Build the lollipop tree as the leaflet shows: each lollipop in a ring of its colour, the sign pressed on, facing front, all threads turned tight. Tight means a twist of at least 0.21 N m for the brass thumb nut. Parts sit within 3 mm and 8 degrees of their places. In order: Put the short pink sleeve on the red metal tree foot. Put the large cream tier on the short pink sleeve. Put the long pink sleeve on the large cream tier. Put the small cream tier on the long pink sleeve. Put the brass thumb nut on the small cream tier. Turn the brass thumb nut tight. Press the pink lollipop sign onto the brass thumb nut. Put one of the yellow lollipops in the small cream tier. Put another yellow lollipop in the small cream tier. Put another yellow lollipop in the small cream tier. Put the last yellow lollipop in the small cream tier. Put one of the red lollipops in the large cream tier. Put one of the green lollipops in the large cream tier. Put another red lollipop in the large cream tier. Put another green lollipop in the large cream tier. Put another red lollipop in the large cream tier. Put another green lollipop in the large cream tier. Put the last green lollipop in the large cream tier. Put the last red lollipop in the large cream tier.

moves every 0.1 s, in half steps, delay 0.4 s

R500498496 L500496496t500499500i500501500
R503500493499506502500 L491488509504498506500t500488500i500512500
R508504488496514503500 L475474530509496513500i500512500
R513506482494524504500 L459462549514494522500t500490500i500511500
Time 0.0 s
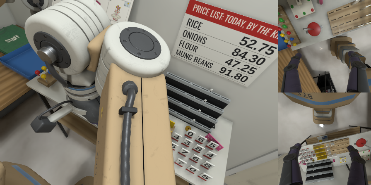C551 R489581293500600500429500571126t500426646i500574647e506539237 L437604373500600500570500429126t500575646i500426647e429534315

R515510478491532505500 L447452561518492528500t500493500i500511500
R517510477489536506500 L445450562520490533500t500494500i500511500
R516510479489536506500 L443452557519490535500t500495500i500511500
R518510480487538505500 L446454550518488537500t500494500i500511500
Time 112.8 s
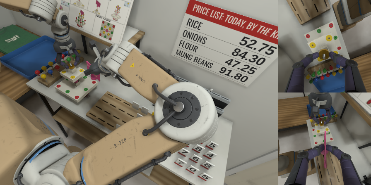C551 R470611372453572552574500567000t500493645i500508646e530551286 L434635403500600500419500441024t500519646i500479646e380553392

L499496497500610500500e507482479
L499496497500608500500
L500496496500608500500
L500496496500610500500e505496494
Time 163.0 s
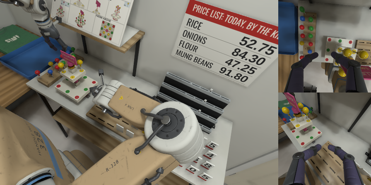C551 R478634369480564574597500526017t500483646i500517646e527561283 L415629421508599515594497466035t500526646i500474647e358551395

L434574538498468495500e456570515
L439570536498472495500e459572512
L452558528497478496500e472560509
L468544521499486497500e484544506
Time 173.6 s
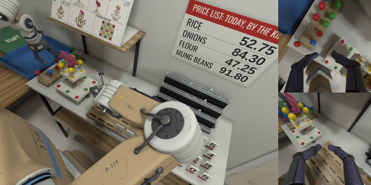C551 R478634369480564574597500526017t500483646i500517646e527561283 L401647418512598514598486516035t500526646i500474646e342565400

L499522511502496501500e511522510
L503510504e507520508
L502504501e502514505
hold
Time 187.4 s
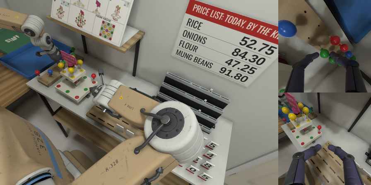C551 R478634369480564574597500526017t500483646i500517646e527561283 L404668443506592539470464588028t500522646i500478647e352579407

Lt500496498i500508497
L499496497t500492497i500513495
L500484496t500491497
L500472496t500491497i500512496
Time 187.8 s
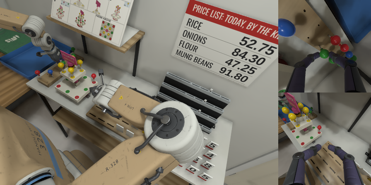C551 R478634369480564574597500526017t500483646i500517646e527561283 L404668443506592539470464588021t500519646i500481647e352580407

L502466496
L501466494500498500500i500513496
L505466471495494497500
L506466445492490494500
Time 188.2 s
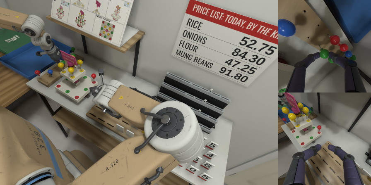C551 R478634369480564574597500526017t500483646i500517646e527561283 L404667443507592539470464588019t500518646i500482646e352579407

L510466421489486490500
L512466404488484488500
L511466395487482490500e505464489
L509464396488482492500e519448482
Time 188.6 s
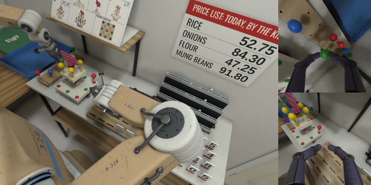C551 R478634369480564574597500526017t500483646i500517646e527561283 L405660439507592537467467588019t500518646i500482646e351576406

L512462398494480499500e550430477
L518464396497478505500e582420470
L530476397501476512500e623420458
L542488400504474515500e650430442
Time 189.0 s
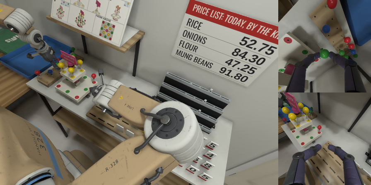C551 R478634369480564574597500526017t500483646i500517646e527561283 L407654420510594531455476586019t500518646i500482646e350571405

L558500417505474513500e655458437
L566506434507476510500
L560510455506482507500
L543510474505488504500e573506461
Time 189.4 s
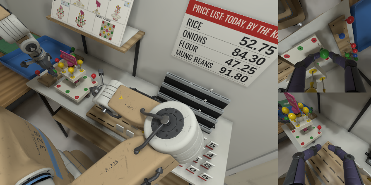C551 R478634369480564574597500526017t500483646i500517646e527561283 L411648400501595533443474578019t500518646i500482646e366556398

L527508488503492504500e546500468
L514506493502494501500e525498479
L505504498e511502490
L500500500e504502497
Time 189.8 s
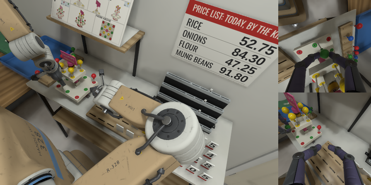C551 R479634369480564574597500526017t500483646i500517646e527561283 L423650388489592537434466567019t500518646i500482646e394551386

hold
hold
hold
hold
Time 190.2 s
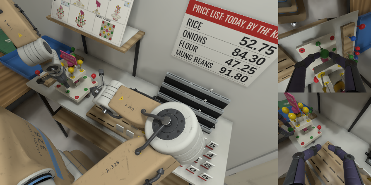C551 R478634369480564574597500526017t500483646i500517646e527561283 L426651387487592537432464564019t500518646i500482646e400550381

L496498498
L496498500
hold
L496498498
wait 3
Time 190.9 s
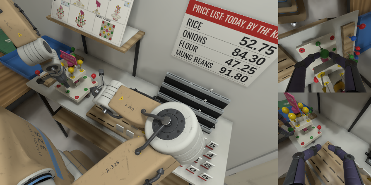C551 R479634369480564574597500526017t500483646i500517646e527561283 L426651388487592537432465564019t500518646i500482646e400550381

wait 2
L501500498503500499500
L503502499507500499500
L503502499507500499500
L501502498504500500500
L498504499
hold
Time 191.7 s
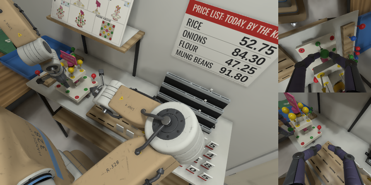C551 R478634369480564574597500526017t500483646i500517646e527561283 L425652388487592538432465564019t500518646i500482646e400550381

L498502499
L498502499
L496504498
L496506498
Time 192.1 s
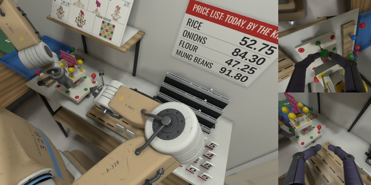C551 R479634369480564574597500526017t500483646i500517646e527561283 L426653388488590541432462563019t500518646i500482646e403551379

L499508497
L499508497
L498510499
L496510498
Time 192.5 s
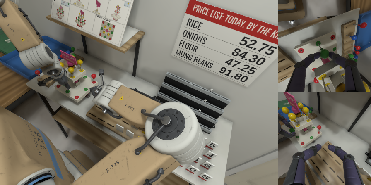C551 R478634369480564574597500526017t500483646i500517646e527561283 L426654388488591541432462563019t500518646i500482646e403552380

L498506499
hold
L499498497
hold
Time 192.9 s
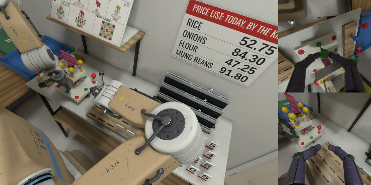C551 R479634369480564574597500526017t500483646i500517646e527561283 L426656388488590541432462563019t500518646i500482646e404554380

hold
Lt500496499i500506498
L496496498t500501500i500501500
L497494496t500502500i500498500
L498490495t500504500i500496500
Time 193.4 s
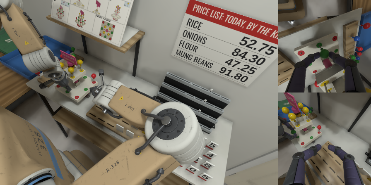C551 R478634369480564574597500526017t500483646i500517646e527561283 L426657388488590541432462563019t500518646i500482646e405554380

L498476490499498497500t500506500i500492500
L494460489499496497500
L476452500497490492500i500496500
L453454516494484489500
